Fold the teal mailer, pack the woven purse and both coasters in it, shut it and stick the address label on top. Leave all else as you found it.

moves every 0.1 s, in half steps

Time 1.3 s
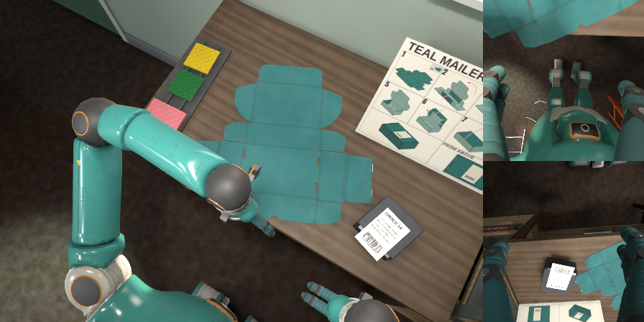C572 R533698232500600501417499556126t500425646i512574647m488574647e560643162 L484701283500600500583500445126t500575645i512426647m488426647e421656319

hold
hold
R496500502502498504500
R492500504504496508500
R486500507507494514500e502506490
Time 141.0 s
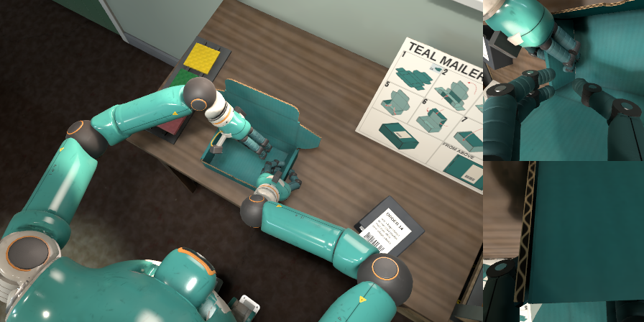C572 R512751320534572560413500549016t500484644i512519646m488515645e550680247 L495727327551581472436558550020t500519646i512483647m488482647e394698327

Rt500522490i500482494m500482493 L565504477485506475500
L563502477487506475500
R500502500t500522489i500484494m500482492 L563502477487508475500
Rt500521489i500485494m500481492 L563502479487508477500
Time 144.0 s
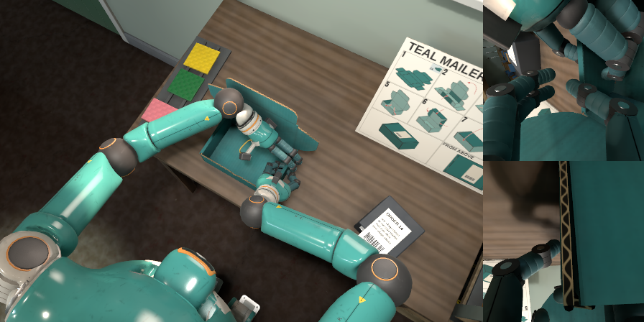C572 R512751319534572560413501549006t500489644i512513646m488511645e550680247 L514737322563563455458577548012t500511643i512483647m488482647e409707319

Lt500513504
Lt500515504
Lt500517505
Lt500518505
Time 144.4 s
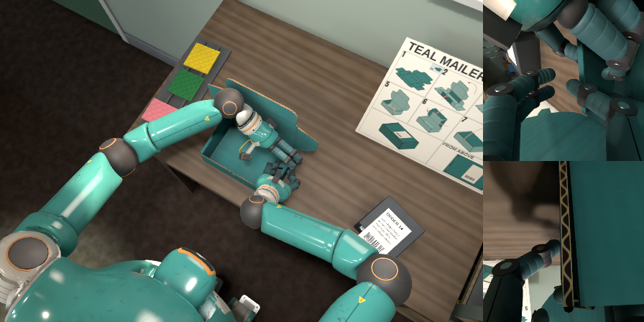C572 R512751319534572560413501549006t500489644i512513646m488511645e550680247 L514737322563563455458577548013t500512643i512483647m488482647e409707319

Lt500520505
Lt500521505
Lt500522505
Rt500503499i500499499m500493497 L496512502t500522505
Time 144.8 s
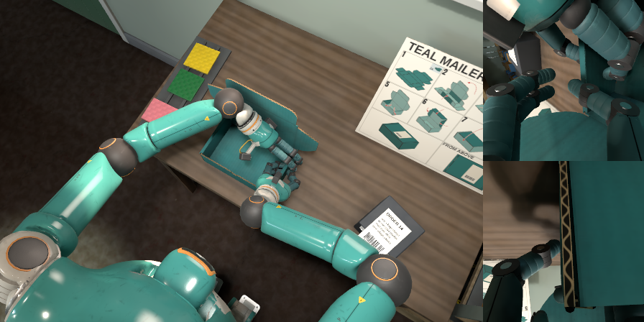C572 R512751319534572560413501549006t500489644i512513646m488511645e550680247 L514737322563563455458577548015t500514643i512483647m488482647e409707319

Rt500501500i500499500m500498499 L496498502t500523506
Rt500499500i500501500m500501500 L492482504t500523505
Rt500498500i500502500m500502500 L486470507t500521504
Rt500496500i500503500m500502500 L478464511t500520501i500495500m500495500
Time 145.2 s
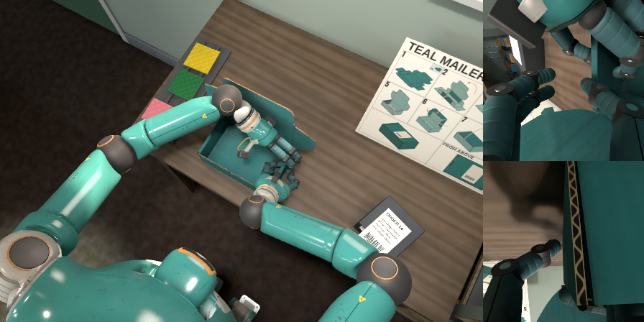C572 R511751320534572560413500549011t500488644i512516646m488515646e549681247 L512732322563563455457577548034t500533648i512482647m488482647e408706320

Rt500494500i500502499m500501499 L461462516502500502500t500523498i500487500m500487500
Rt500486501i500512500m500512500 L447466516506500506500t500515497i500479500m500480500e459490514
R500496498t500484501i500513500m500515500 L437478519513496515500t500509497i500475500m500475500
R496488496m500512501 L431488521521496525500t500510499i500473500m500473500
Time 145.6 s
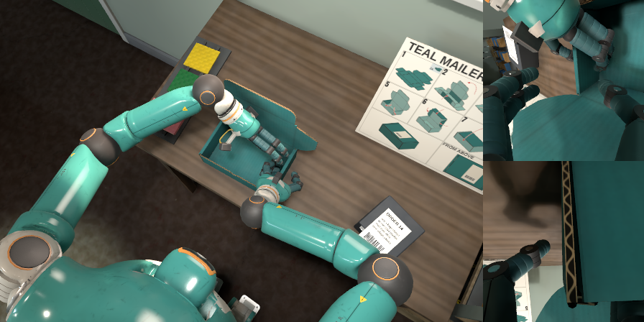C572 R512751319534572560413501549036t500473645i512527646m488526646e550680247 L500726326558571461450569552075t500551646i512459647m488459647e399703324

R492470490t500493500 L431492525525496531500t500516500i500473500m500473500
R489454482t500497500i500503500 L429498527527494533500t500521500i500473499m500473499
R487444477 L427502527527494533500t500516500i500484500m500484500
R485438477498498500500m500501500e508458500 L425502531527494531500i500489499m500489499
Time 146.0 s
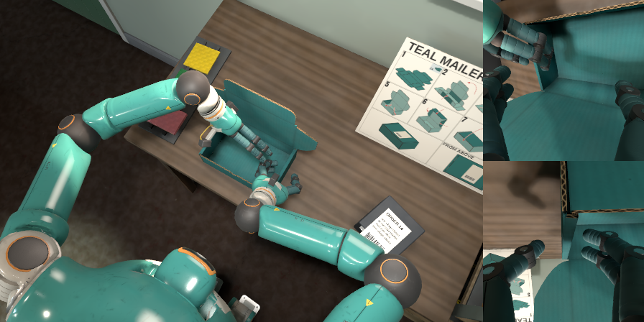C572 R509740315534572561413500549044t500469645i512530646m488529647e552675246 L484725332540590480434543561126t500573646i512430647m488430647e391693329

R491440478496494498500e510454496 L418506543519492527500t500504499
R499444478494488498500e519452487 L412510552513490523500
R513456479488476498500e531446467 L408516556509490518500t500501500i500499500
R527464479482464497500 L408516558507492516500
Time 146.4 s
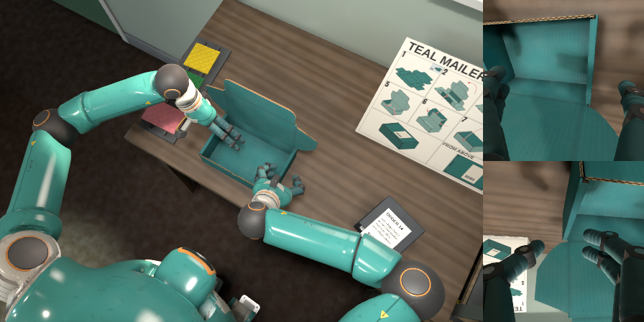C572 R510728310527576560407505536045t500469645i512531646m488530647e556665243 L463728344526596491424526560126t500576645i512426647m488426647e380688330

R535466479478458495500 L405516560507490516500
R535470479476458495500 L404520554507490516500
R535468483476456495500 L402522552507490516500
R535464487476456495500 L402524550507490516500
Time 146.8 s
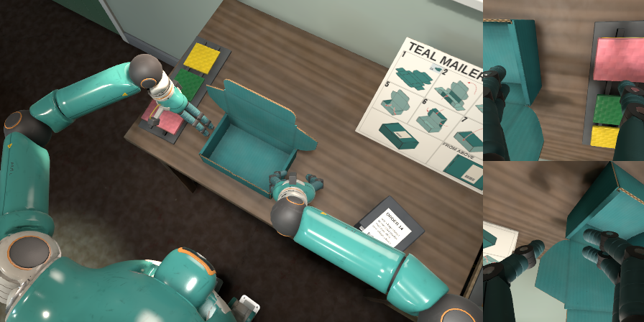C572 R518721306512585552401513502045t500469645i512531646m488530647e564651230 L441732356514599498417513554126t500575646i512426647m488426647e366683328

R534462493478458495500 L402526548507490516500
R534460499478458495500 L406524544507490514500
R532458501476456495500 L426520537507492512500
R530458501476456495500 L451514524506494508500
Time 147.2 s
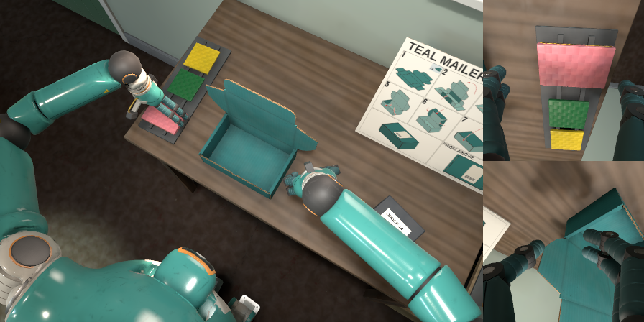C572 R525712305501593538406514468045t500469645i512531646m488530647e565641223 L423737365504600504413502549126t500575646i512426647m488426647e356680325

R532460499478456495500 L476508511
R530464499480458495500
R516480499488474498500
hold
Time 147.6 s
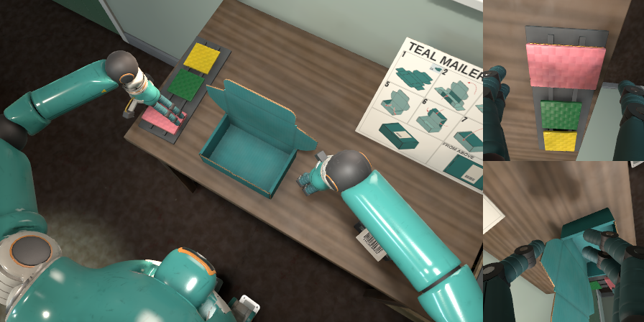C572 R529706305495596527417510446045t500469645i512531646m488530647e564638223 L421737366503600504413501549126t500575646i512426647m488426647e355680325

R500502500498500498500 L500500500
R500500500
hold
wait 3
L502500500
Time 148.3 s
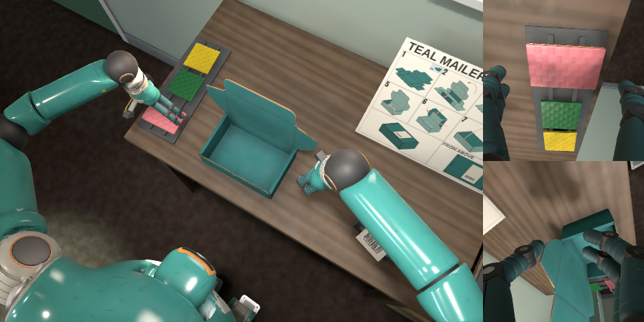C572 R529706305496597526417511446045t500469645i512531646m488530647e564638223 L421737366503600504413501549126t500575646i512426647m488426647e355680325

hold
L500500500
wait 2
Lt500502499i500498499m500498499
Lt500509494i500490495m500490495
Lt500519487i500480489m500480489
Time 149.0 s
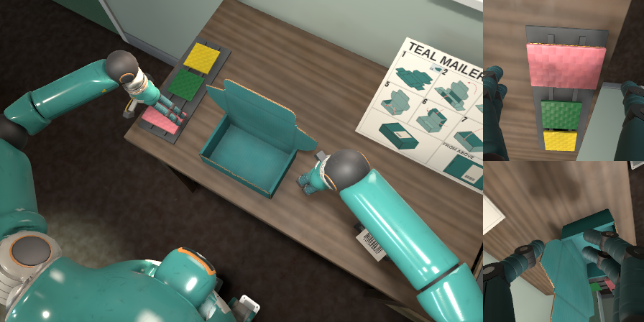C572 R529706305496597526417511446045t500469645i512531646m488530647e564638223 L421737366503600504413501549126t500581642i512420644m488421644e355680325

Lt500523482i500476484m500476484
Lt500518485i500481486m500481486
hold
Lm500495496
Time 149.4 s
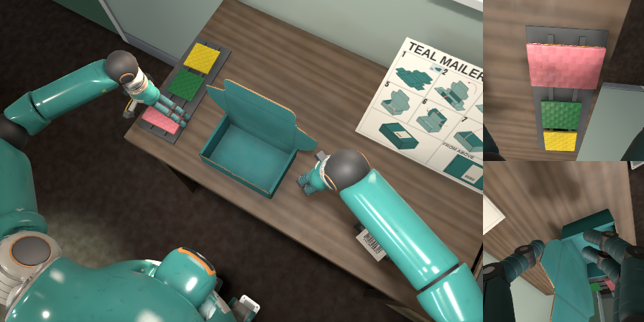C572 R529706305496597526417511446045t500469645i512531646m488530647e564638223 L421737366503600504413501549126t500601626i512399630m488400630e355680325

hold
Lt500500501i500501501m500501501
L500504502t500491508i500511506m500511507
L500510502t500488510i500513508m500513508
L500514502t500488510i500513508m500512508
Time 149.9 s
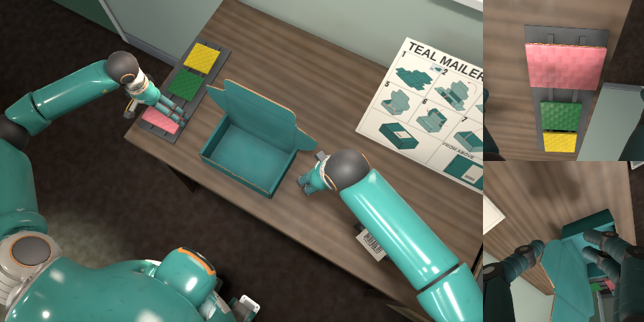C572 R529706305496597526417511446045t500469645i512531646m488530647e564638223 L421738366503600504413501549126t500593634i512409635m488409636e355680325

L500516504t500487509i500512508m500510507
L500516504t500488508i500512508m500513508
L500516504t500492505i500508505m500505503
L500516504t500497501i500501500m500504501
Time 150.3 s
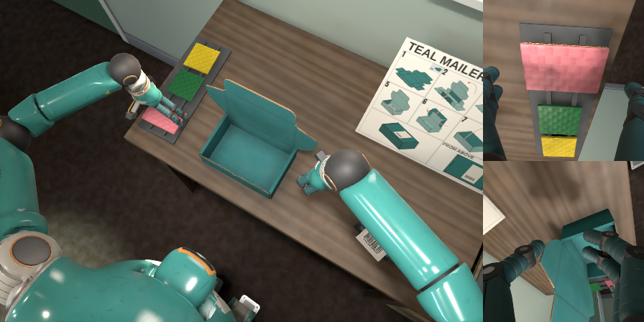C572 R529706305496597526417511446045t500469645i512531646m488530647e564638223 L421741367503600504413501549126t500581642i512420643m488419643e356682324

L500516502500502500500t500499501i500502502m500504502
L500518502t500498501i500503502m500503502
L502520502t500498502
L502526502t500501500i500501500m500498499
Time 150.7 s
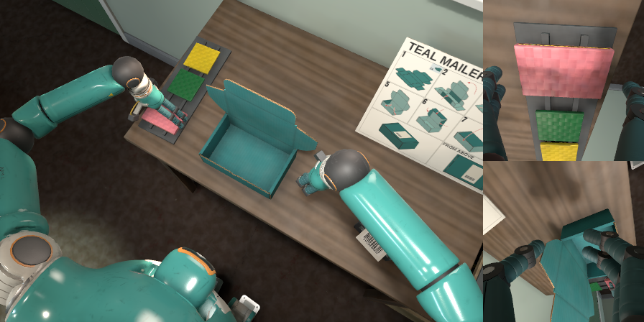C572 R529706305496597526417511446045t500469645i512531646m488530647e564638223 L421745367503600504413501549126t500579643i512423645m488422644e356683324

L500532502t500497502i500503502m500502501
L500532500t500496502i500503502m500503502
L500524500t500488502i500511502m500511503
L500512500t500488501i500513501m500511502
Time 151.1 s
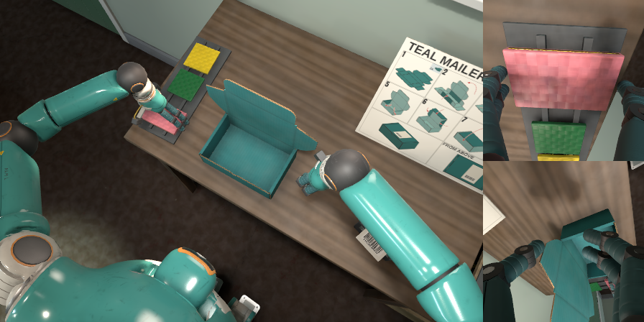C572 R529706305496597526417511446045t500469645i512531646m488530647e564638223 L421752367503600504413501549125t500571646i512431647m488429646e357686324

Li500510500m500512501
L500500500t500499500i500500499m500505500
Lt500501501i500501500m500499500
Lt500497502i500503501m500501501
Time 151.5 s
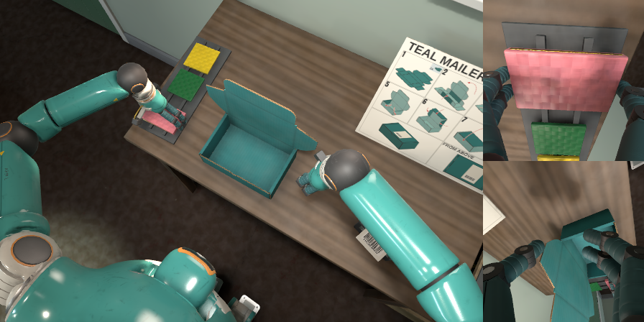C572 R529706305496597526417511446045t500469645i512531646m488530647e564638223 L421752367503600504413501549119t500570645i512434646m488433647e357687324

Lt500492503i500506502m500504502
Lt500490503i500507502m500507502
hold
Li500508501m500508501
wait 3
L500476498
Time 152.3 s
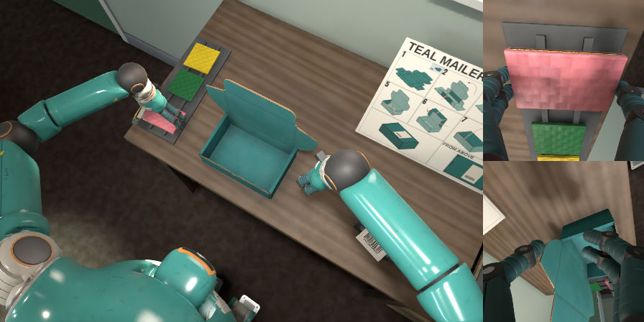C572 R529706305496597526417511446045t500469645i512531646m488530647e564638223 L421752367503600504413501549116t500568646i512435646m488435647e357687324

L500450494
L503426486
L503424478
L503446486
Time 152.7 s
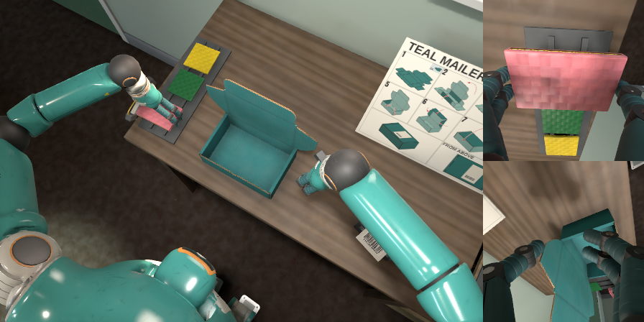C572 R529706305496597526417511446045t500469645i512531646m488530647e564638223 L421738365504600505413501549116t500569646i512435646m488435647e355680324

hold
hold
hold
L541490486
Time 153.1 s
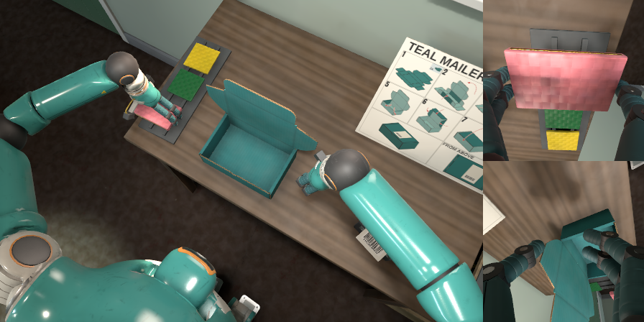C572 R529707305496597526417511446045t500469645i512531646m488530647e564638223 L422736364503600504413501549116t500569646i512435646m488435647e355679325

L579480471500502500500
L595478466
L595480466500502500500
L592482464
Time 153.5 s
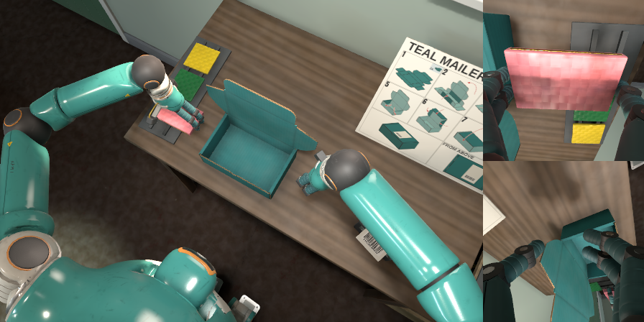C572 R529707305496597526417511446045t500469645i512531646m488530647e564638223 L441732357503600504414501550116t500569646i512435646m488435647e369682330

L590488460500502500500
L590498456
L588508452500502500500
L586514450
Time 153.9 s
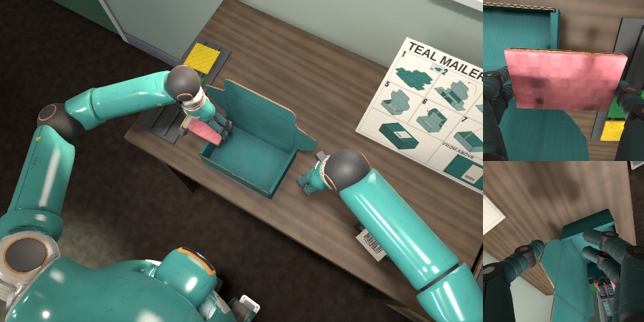C572 R529706305496597526417511446045t500469645i512531646m488530647e564638223 L461731348503600504414500552116t500569646i512435646m488435647e387685332

L584516449500502500500
L580526453500504500500
L574538459
L559560468498502498500
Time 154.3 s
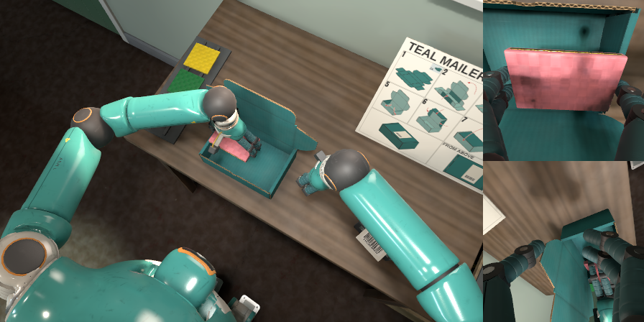C572 R529706305496597526417511446045t500469645i512531646m488530647e564638223 L477736339503600504415500553116t500569646i512435646m488435647e403688330

L545574478
L529572487
L516558495
L506538498502502500500
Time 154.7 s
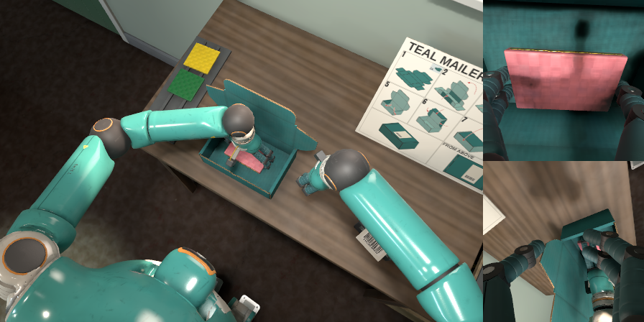C572 R529706305496597526417511446045t500469645i512531646m488530647e564638223 L485750335503600504416501554116t500569646i512435646m488435647e409695326

L500518500
L500506500
hold
L500500500
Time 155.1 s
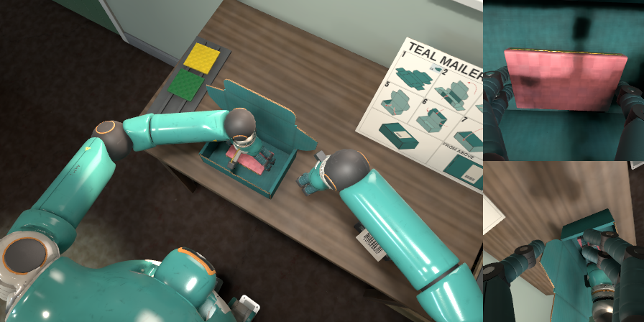C572 R529706305496597526417511446045t500469645i512531646m488530647e564638223 L486754335503600504416500554116t500569646i512435646m488435647e410696325

hold
Lt500494501i500506501m500506501
Lt500498500i500502500m500502500
Lt500501500i500499500m500499500
Lt500502500i500498500m500498500
Lt500503500i500496500m500496500
Lt500504500i500496500m500496500
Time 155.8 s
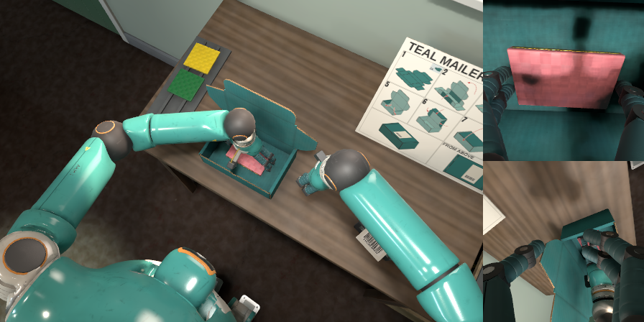C572 R529706305496597526417511446045t500469645i512531646m488530647e564638223 L486754335503600504416500554122t500572646i512433646m488432647e410696325

Lt500505499i500492499m500492499
hold
Li500496500
hold
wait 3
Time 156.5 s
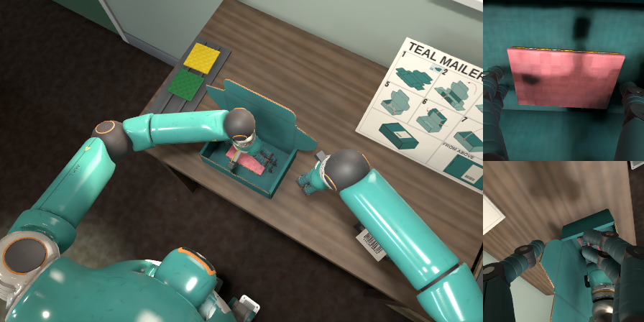C572 R529706305496597526417511446045t500469645i512531646m488530647e564638223 L486754335503600504416500554126t500577645i512424646m488424646e410696325

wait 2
L500492500
L498480500
L494458500
L486438499
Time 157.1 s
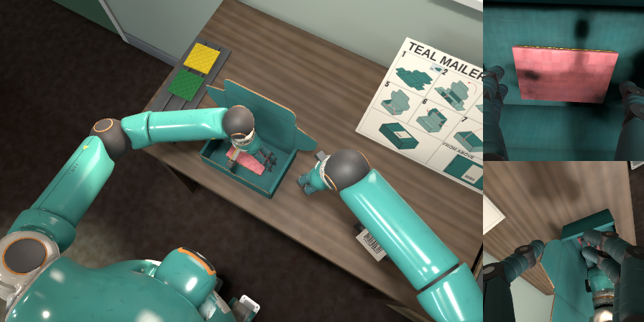C572 R529706305496597526417511446045t500469645i512531646m488530647e564638223 L485749335503600504416500554126t500577645i512424646m488424646e409694327

L478424501
L466422505t500494501i500504501m500503501
L445438520500498500500t500493501i500511501m500511501
L426462539m500510501
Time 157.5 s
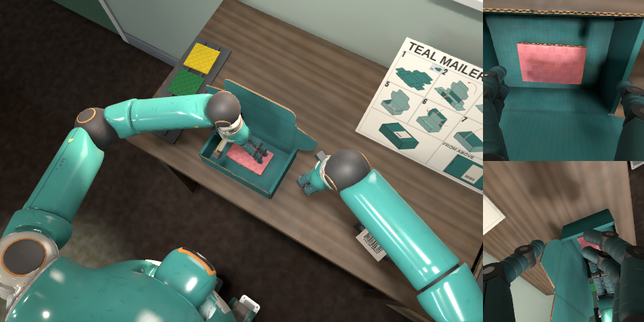C572 R529706305496597526417511446045t500469645i512531646m488530647e564638223 L479735336504600505416501554126t500573645i512427646m488426646e402687330

L414480550500498500500t500496500i500505500m500505500
L410488556t500497500i500501500m500501500
L408492558500498500500t500497500
L411492562t500499501i500503501m500503501
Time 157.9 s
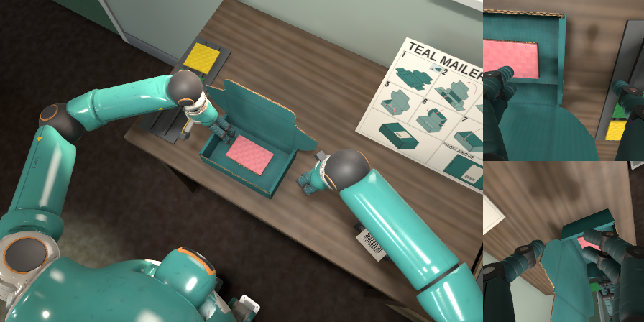C572 R529706305496597526417511446045t500469645i512531646m488530647e564638223 L460730347504600505415501553116t500568646i512435647m488434647e383684332

L419496569502498500500t500499500i500500499m500501500
L423502577502496500500t500498500i500501500m500502500
L425506581t500500499i500499499m500499499
L433508581502498500500i500499500
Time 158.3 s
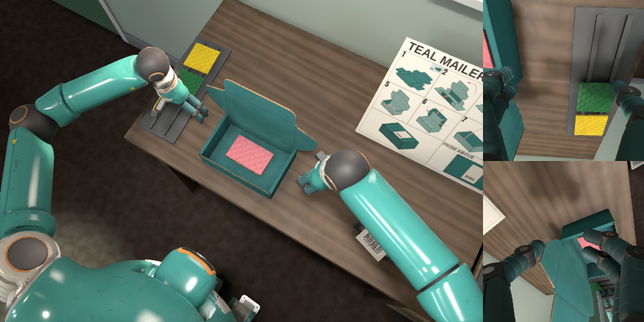C572 R529706305496597526417511446045t500469645i512531646m488530647e564638223 L440730364504600506414501551113t500565646i512436647m488436647e370680330

L452514586502498498500t500501500m500499500
L476520591502498498500
L502528596502498500500
L520530591502498500500
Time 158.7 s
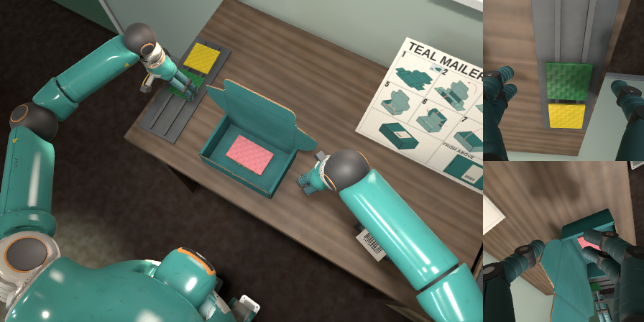C572 R529706305496597526417511446045t500469645i512531646m488530647e564638223 L433734384505600506413501550115t500567646i512435647m488435647e374680331

L518520557502498500500
hold
hold
hold
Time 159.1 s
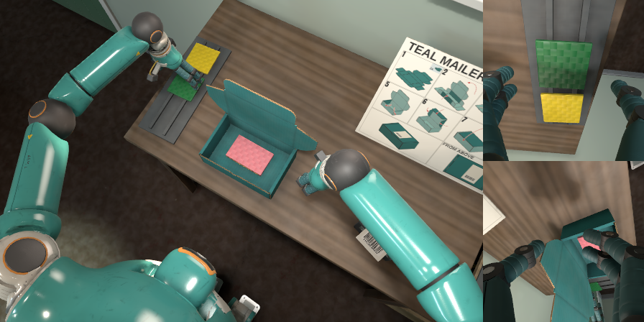C572 R529706305496597526417511446045t500469645i512531646m488530647e564638223 L435737392505600507413501549115t500567646i512435647m488435647e382680333

L506528506t500495500i500504500m500504500
L507554512i500505500m500505500
L508558510t500499500i500501500m500501500
L504548506t500497501i500502501m500502501
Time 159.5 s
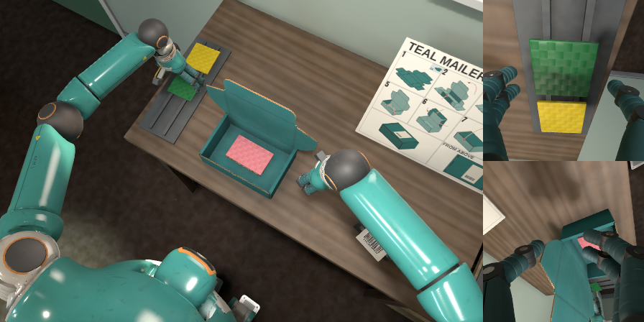C572 R529707305496597526417511446045t500469645i512531646m488530647e564638223 L436746394505600507413501549107t500562646i512439647m488439647e385683332

L502538502t500500499i500501500m500501500
L500532500t500499500i500502500m500502500
L500522500t500496500i500505500m500505500
L502512500t500494500i500506500m500505500
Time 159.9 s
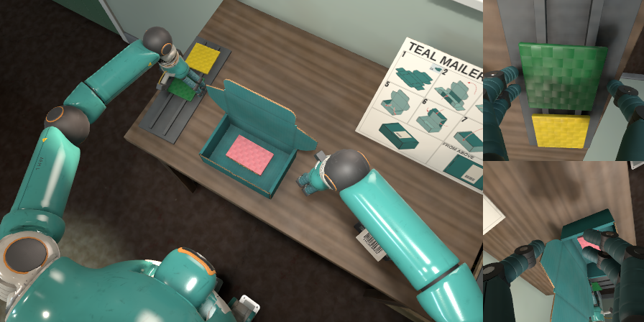C572 R529706305496597526417511446045t500469645i512531646m488530647e564638223 L436753394505600507413501549103t500561646i512441647m488441647e387686331

Lt500490500i500511500m500511500
L500502500t500491500i500511500m500511500
Lt500493500i500504500m500504500
Lt500501500i500499500m500499500
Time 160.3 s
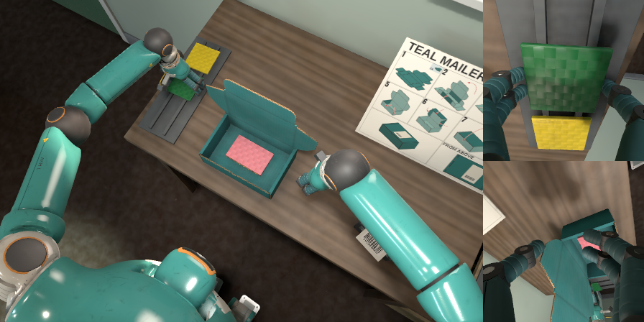C572 R529706305496597526417511446045t500469645i512531646m488530647e564638223 L436753394505600507413501549086t500552646i512450647m488449647e387687331

Lt500503500i500502500m500502500
Lt500499500i500506500m500506500
Lt500492500i500510500m500510500
hold
Lt500490500i500508500m500508500
Lt500490500
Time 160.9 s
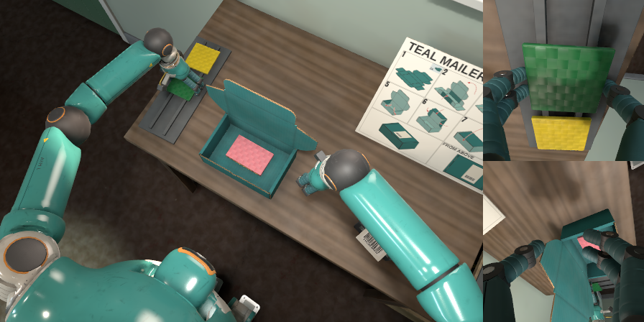C572 R529706305496597526417511446045t500469645i512531646m488530647e564638223 L436753394505600507413501549084t500553646i512453647m488452647e387687331

Li500508500
hold
L500494500
L500474496
L502450492
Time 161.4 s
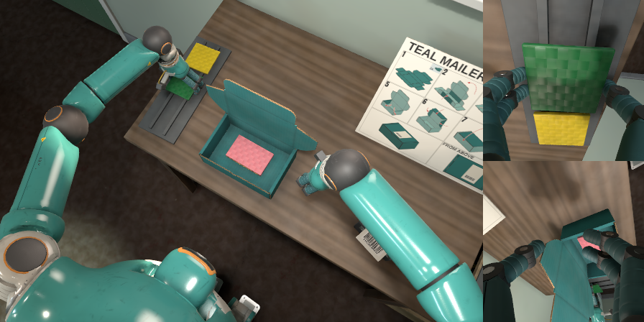C572 R529706305496597526417511446045t500469645i512531646m488530647e564638223 L436750393505600507413501549084t500553646i512453647m488452647e386686332

L503428486
L503422480
L501450486
L500484496
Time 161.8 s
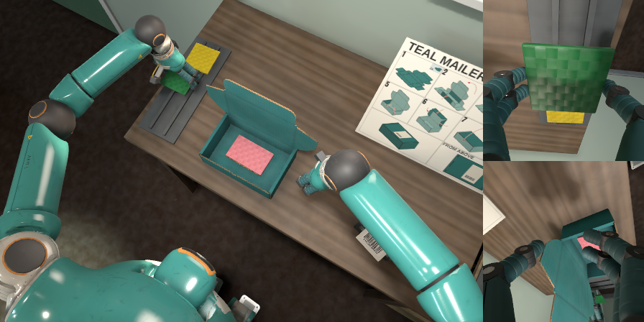C572 R529706304496597526417511446045t500469645i512531646m488530647e564638223 L437737390505600507413501549084t500553646i512453647m488452647e382680333

hold
hold
L484482461
L469466423e416502487
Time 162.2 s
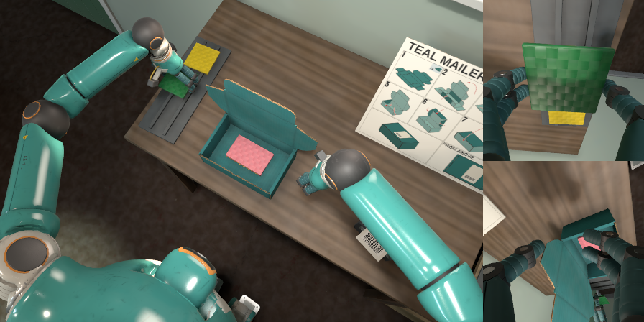C572 R529707305495597526417511446045t500469645i512531646m488530647e564638223 L436736387505600507413501549084t500553646i512453647m488452647e378680332

L470466411
L490474413
L525480419
L555492422498502500500
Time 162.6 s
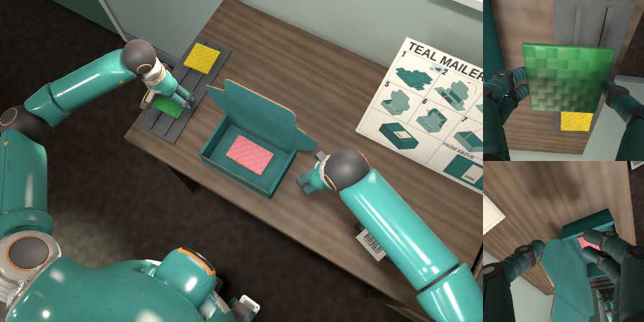C572 R529706305496597526417511446045t500469645i512531646m488530647e564638223 L436729366505600508413501549084t500553646i512453647m488452647e366680329

L571500425
L577500429
L581504433
L584510441
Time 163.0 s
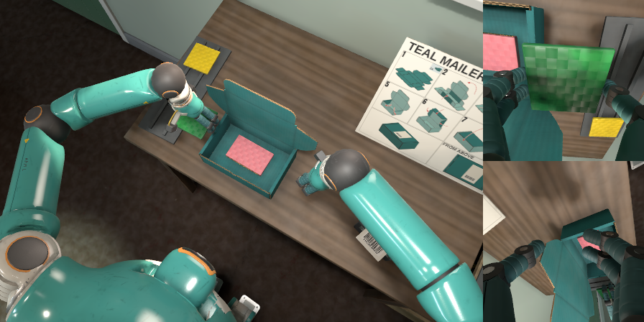C572 R529706305496597526417511446045t500469645i512531646m488530647e564638223 L452730353505600507413501550084t500553646i512453647m488452647e377684331

L588512448
L590514450500502500500
L590520452
L586526456
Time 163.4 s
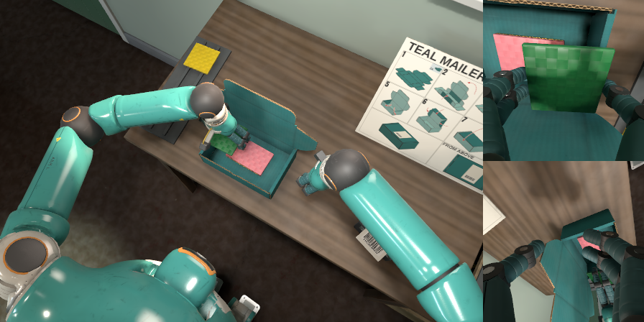C572 R529706305496597526417511446045t500469645i512531646m488530647e564638223 L472733342505600507414501551084t500553646i512453647m488452647e395688331

L574544463
L561564471
L541566484
L520556493
